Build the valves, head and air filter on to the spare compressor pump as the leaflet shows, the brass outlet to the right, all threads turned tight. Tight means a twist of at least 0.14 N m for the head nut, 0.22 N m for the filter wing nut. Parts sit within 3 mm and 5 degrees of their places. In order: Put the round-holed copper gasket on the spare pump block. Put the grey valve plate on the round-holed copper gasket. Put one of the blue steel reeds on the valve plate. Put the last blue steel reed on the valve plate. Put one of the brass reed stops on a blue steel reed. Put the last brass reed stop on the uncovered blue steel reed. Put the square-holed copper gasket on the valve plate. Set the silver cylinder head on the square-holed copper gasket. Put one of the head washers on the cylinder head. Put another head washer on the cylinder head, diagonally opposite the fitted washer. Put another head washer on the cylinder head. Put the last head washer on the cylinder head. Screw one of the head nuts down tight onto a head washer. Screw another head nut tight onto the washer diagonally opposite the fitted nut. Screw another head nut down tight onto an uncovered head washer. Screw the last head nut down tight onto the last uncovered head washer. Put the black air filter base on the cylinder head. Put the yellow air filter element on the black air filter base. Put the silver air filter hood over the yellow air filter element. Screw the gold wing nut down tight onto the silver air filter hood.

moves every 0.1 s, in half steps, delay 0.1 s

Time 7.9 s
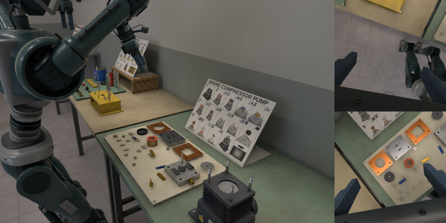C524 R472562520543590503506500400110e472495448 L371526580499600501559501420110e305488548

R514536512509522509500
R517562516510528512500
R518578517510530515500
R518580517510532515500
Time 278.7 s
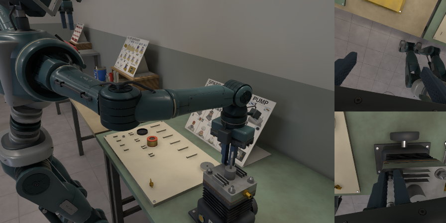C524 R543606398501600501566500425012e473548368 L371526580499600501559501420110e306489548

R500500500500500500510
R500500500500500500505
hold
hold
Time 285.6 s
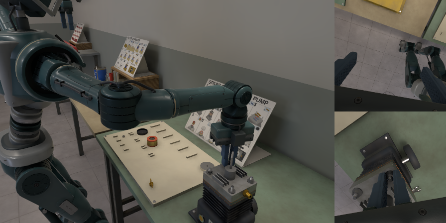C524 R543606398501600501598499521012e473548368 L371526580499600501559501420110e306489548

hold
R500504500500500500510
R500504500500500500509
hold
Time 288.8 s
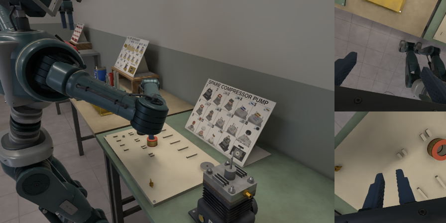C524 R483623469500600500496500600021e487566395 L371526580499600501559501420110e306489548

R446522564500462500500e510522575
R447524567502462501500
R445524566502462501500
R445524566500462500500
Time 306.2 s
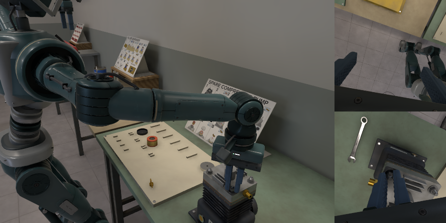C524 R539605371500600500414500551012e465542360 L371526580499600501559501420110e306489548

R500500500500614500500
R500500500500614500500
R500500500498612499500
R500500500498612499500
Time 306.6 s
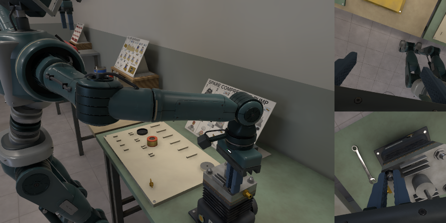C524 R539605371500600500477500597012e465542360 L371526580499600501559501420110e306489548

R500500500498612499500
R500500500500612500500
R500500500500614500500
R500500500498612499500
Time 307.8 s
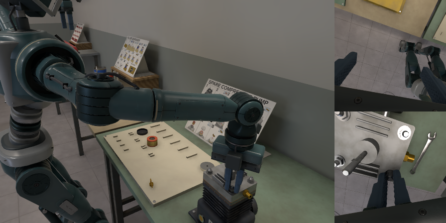C524 R539605371500600500581500442012e465542360 L371526580499600501559501420110e306489548

R502500501499588497500
R502498501500546500500
hold
hold
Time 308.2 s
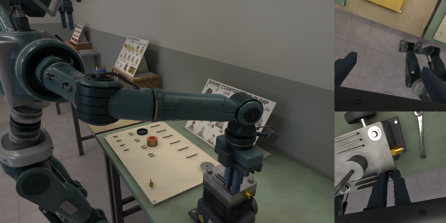C524 R539606371499600500543500410012e465541360 L371526580499600501559501420110e306489548

hold
R502498501501498498510
R502498501501498498505
hold
hold
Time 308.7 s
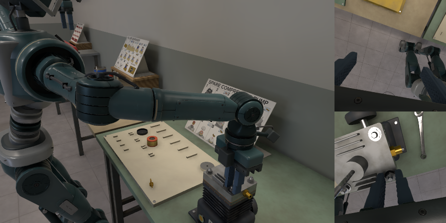C524 R539605371500600500543500410021e465541360 L371526580499600501559501420110e306489548

R501496498500492500500
R500488500500476500500
R500486500500448500500
R498492499500416500500
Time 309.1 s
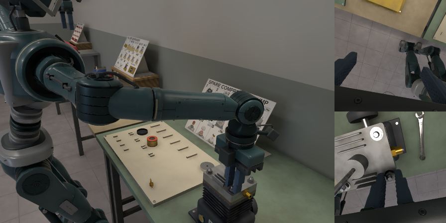C524 R540604371500600500550500413017e465541360 L371526580499600501559501420110e306489548

R498498499499394502500
R500500500499386502500
R500500500500384500500
R500500500502386501500
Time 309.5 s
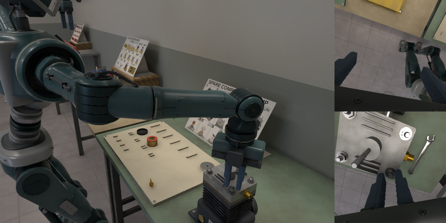C524 R539603371500600500594500465017e465541360 L371526580499600501559501420110e306489548

R500500500502386501500
R500502500500384500500
R500502500500384500500
R500500500500386500500
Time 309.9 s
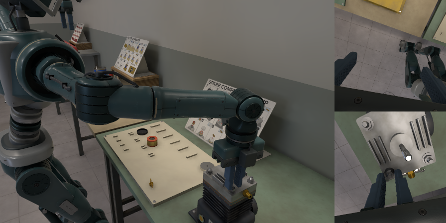C524 R539603371500600500589500545017e465541360 L371526580499600501559501420110e306489548

R500500500500384500500
R500500500500384500500
R500500500502384501500
R500500500502386501500
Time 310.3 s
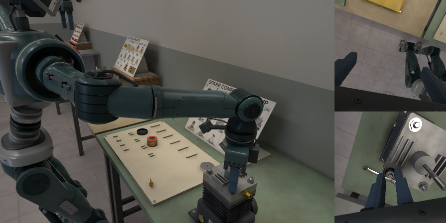C524 R539603371500600500527500596017e465540360 L371526580499600501559501420110e306489548

R500500500500386500500
R500500500500384500500
R500500500500384500500
R500500500500386500500
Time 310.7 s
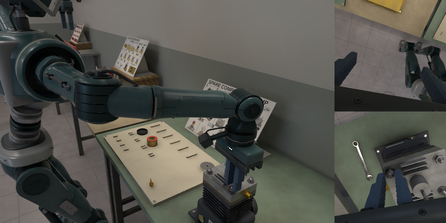C524 R539603371500600500448500585017e465540360 L371526580499600501559501420110e306489548

R500500500500386500500
R500500500499384502500
R500500500501384503500
R500500500502384501500
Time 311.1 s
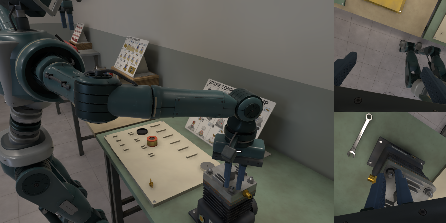C524 R539603370500600500402501520017e465540360 L371526580499600501559501420110e306489548

R500500500502386501500
R500500500500386500500
R500504500500400500500
R500512500500428500500
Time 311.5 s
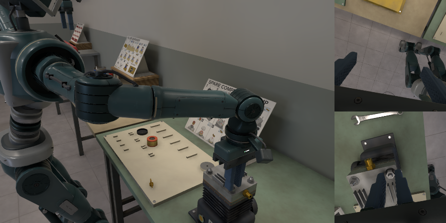C524 R539603371500600500419500442017e465540360 L371526580499600501559501420110e306489548

R500514500500460500500
R500510500500484500500
hold
R500500500
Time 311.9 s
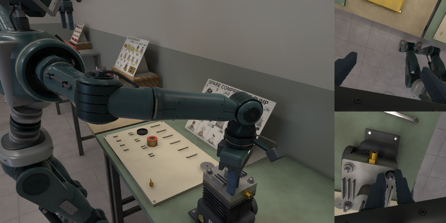C524 R539606371500600500444500417017e465541360 L371526580499600501559501420110e306489548

hold
R500500500500500500483
R500500500
hold
hold
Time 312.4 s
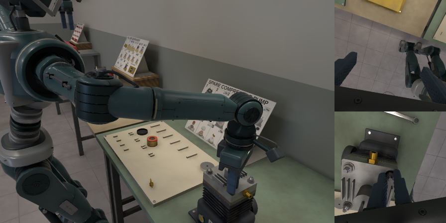C524 R539606370500600500444500417013e465541360 L371526580499600501559501420110e306489548

R500500500500524500500
R500500500500568500500
R500500500500600500500
R500500500500610500500
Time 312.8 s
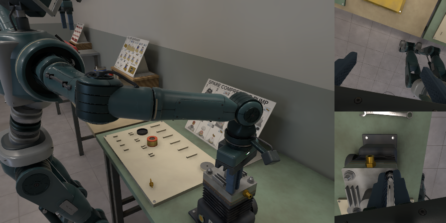C524 R539606370500600500421500438012e465541360 L371526580499600501559501420110e306489548

R502500501500612500500
R502500501498612499500
R502498501498612499500
R502498501498612499500
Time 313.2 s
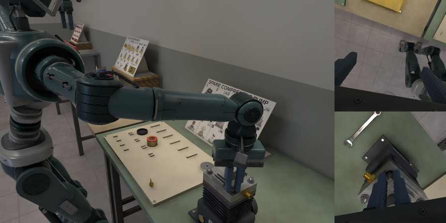C524 R539606370500600500401500513012e465541360 L371526580499600501559501420110e306489548

R502498501499612497500
R502498501499614497500
R502498501499612497500
R502498501501614498500
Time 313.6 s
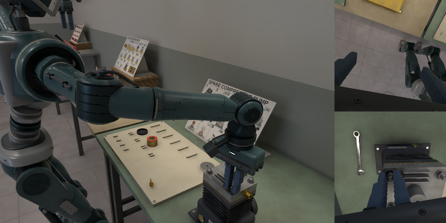C524 R539606370500600500433500574012e465541360 L371526580499600501559501420110e306489548

R502498501499612497500
R502498501498612499500
R503498499498612499500
R503498499499612497500
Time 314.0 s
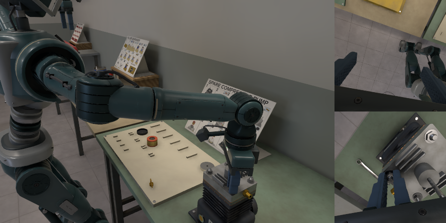C524 R539606371500600500507500600012e465541360 L371526580499600501559501420110e306489548

R503498499499612497500
R503498499498612499500
R503498499498614499500
R503498499498612499500
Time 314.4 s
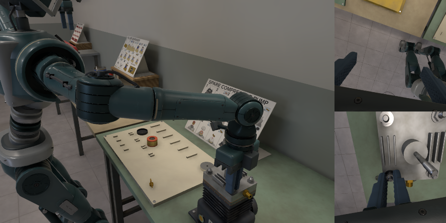C524 R539606371500600500583500556012e465541360 L371526580499600501559501420110e306489548

R503498499499612497500
R503498499499612497500
R503498499498612499500
R503498499498614499500
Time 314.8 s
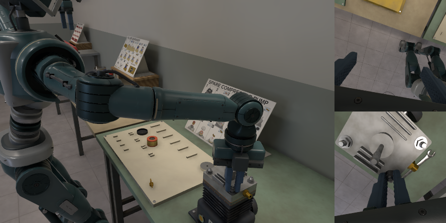C524 R539606371500600500598500479012e465540360 L371526580499600501559501420110e306489548

R503498499498612499500
R503498499499612497500
R503498499499590497500e498504499 Le500500500
R502496501498546499500
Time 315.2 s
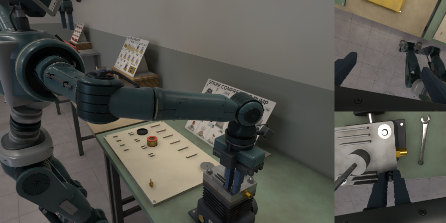C524 R539606371500600500554500416012e465541360 L371526580499600501559501420110e306489548

hold
hold
R502496501501500498500
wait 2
R502496501501498498510
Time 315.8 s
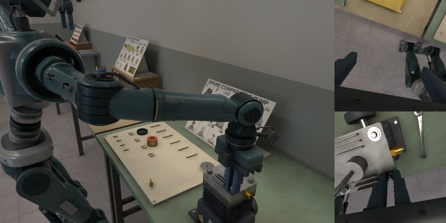C524 R539606371500600500543500410012e465541360 L371526580499600501559501420110e306489548

R502496501501498498505
R500498500
R500502500500500500500
R498498499500492500500
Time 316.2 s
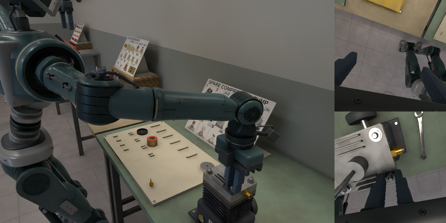C524 R540605371500600500544500410017e465541360 L371526580499600501559501420110e306489548

R500488500500476500500
R500484500500448500500
R500492500499416502500
R498498499499394502500
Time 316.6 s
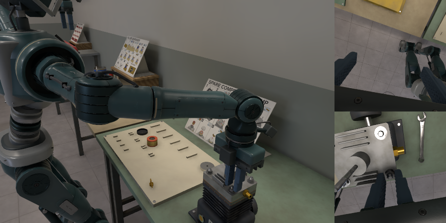C524 R540603371501600500559500419017e465541360 L371526580499600501559501420110e306489548

R500500500500386500500
R501500498502384501500
R500500500502384501500
R500500500500386500500
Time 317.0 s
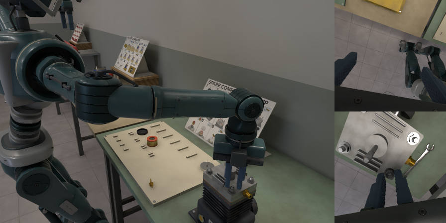C524 R540603371500600500599500485017e465541360 L371526580499600501559501420110e306489548

R500500500500384500500
R500500500500384500500
R500502500500384500500
R500500500500386500500
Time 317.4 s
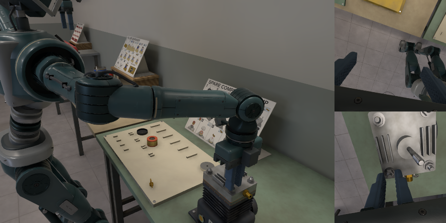C524 R540603371500600500584500554017e465541360 L371526580499600501559501420110e306489548

R500500500499386502500
R500500500500384500500
R500500500502384501500
R500498500502386501500
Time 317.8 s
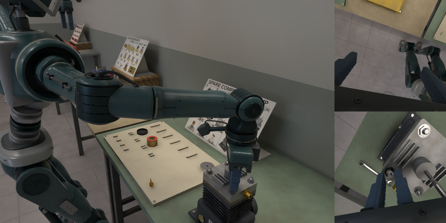C524 R540603371500600500507500600017e465541360 L371526580499600501559501420110e306489548

R500500500500386500500
R500500500500384500500
R500500500500384500500
R500500500500386500500
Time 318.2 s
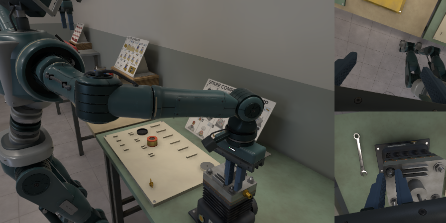C524 R539603371500600500432500573017e465540360 L371526580499600501559501420110e306489548

R500500500499384502500
R500500500501384503500
R500502500502384501500
R500500500502386501500
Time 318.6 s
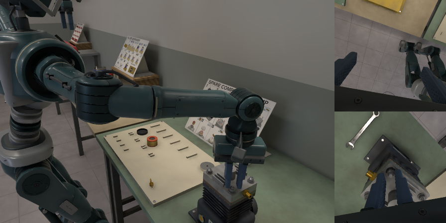C524 R539603371500600500400500510017e465541360 L371526580499600501559501420110e306489548

R500500500500386500500
R500504500500400500500
R500512500500428500500
R500514500500460500500
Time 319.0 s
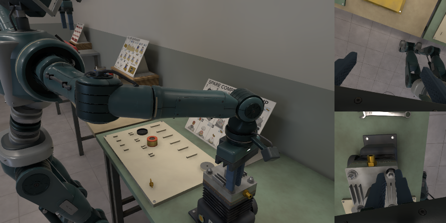C524 R539604371500600500430500429017e465540360 L371526580499600501559501420110e306489548

R500510500500484500500
hold
hold
hold
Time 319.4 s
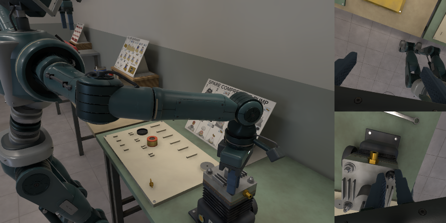C524 R539605371500600500444500417017e465541360 L371526580499600501559501420110e306489548

R500500500500500500483
hold
hold
hold
R502500501500524500500
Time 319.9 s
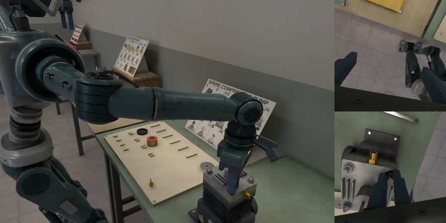C524 R539606370500600500444500417012e465541360 L371526580499600501559501420110e306489548

R502500501500566500500
R502500501500600500500
R502500501500612500500
R502500501499614497500
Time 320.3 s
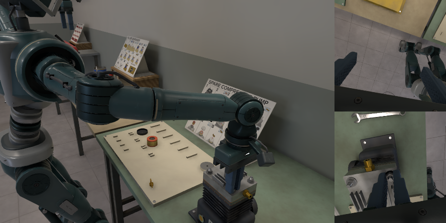C524 R539606370500600500411500454012e465541360 L371526580499600501559501420110e306489548

R502500501499614497500
R502500501499614497500
R502500501501614498500
R504500502501612498500
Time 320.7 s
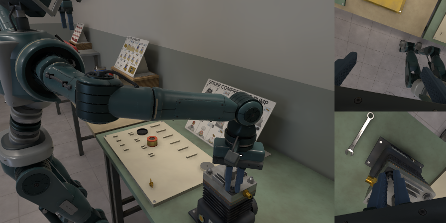C524 R539606370500600500406500533012e465541360 L371526580499600501559501420110e306489548

R504500502498612499500
R504500502498612499500
R504500502499614497500
R504500502499614497500
